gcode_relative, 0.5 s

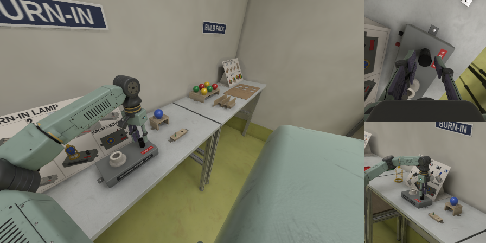R 649 -246 99, 0 0 -100, -91 -42 0, 38. Base. Camera 216 -65 484, 56 -61 -57, -73 -68 0

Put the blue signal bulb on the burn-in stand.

G91 G1 X0.5 Y-0.3 Z54.3
